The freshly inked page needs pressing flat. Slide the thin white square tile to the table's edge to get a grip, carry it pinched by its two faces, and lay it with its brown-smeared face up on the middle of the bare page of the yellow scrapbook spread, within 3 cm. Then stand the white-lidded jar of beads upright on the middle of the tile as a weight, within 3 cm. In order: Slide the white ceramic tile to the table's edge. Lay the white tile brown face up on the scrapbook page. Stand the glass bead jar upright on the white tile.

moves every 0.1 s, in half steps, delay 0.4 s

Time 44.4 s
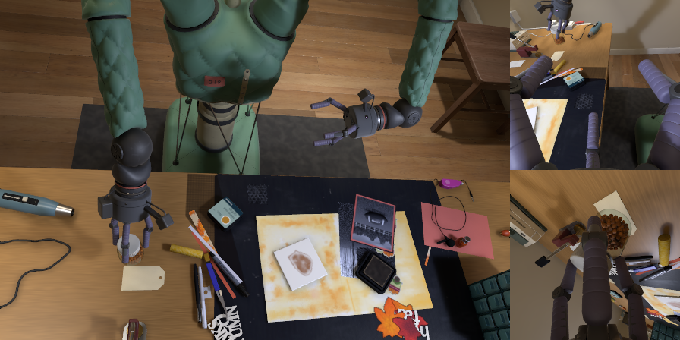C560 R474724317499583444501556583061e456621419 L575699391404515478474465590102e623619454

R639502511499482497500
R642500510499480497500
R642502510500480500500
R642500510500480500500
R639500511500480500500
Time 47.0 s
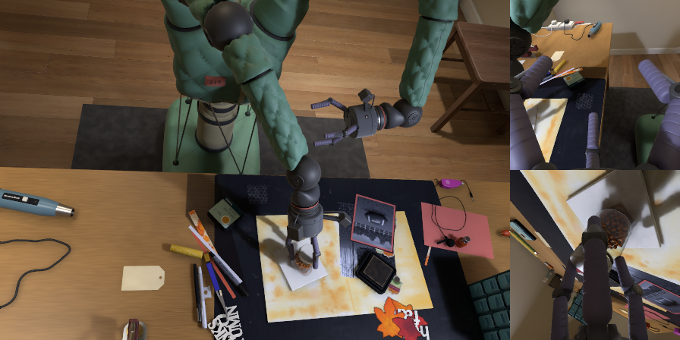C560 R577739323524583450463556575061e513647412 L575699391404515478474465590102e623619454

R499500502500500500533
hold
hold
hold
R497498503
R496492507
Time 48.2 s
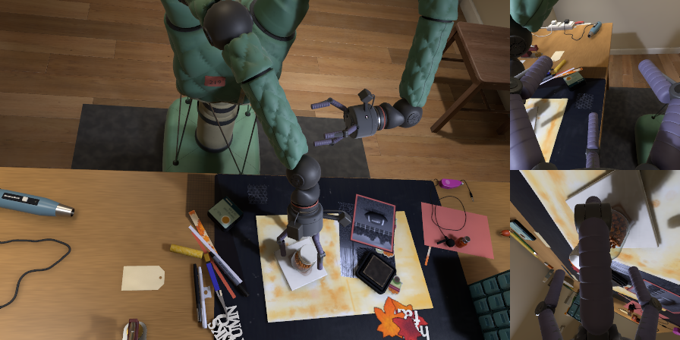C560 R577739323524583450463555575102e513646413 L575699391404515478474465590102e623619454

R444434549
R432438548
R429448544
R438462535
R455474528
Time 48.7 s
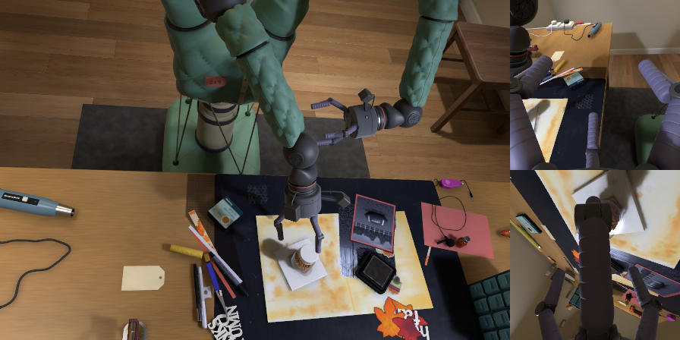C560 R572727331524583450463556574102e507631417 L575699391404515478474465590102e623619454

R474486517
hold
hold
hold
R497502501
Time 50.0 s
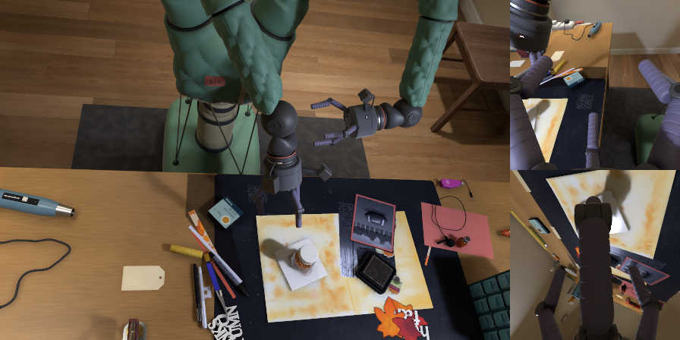C560 R558715340524583450463555575102e495615423 L575699391404515478474465590102e623619454

hold
hold
hold
hold
hold
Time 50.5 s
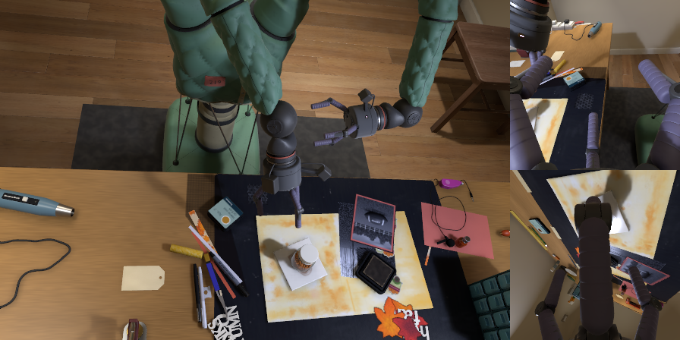C560 R558715339524583450463555575102e495615423 L575699391404515478474465590102e623619454

hold
hold
hold
hold
hold
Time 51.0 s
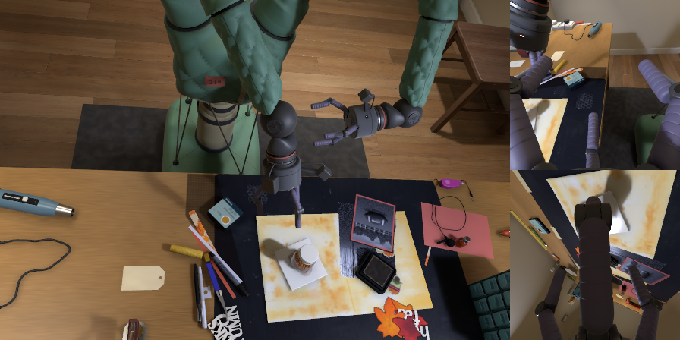C560 R558715339524583450463555575102e495615423 L575699391404515478474465590102e623619454

done
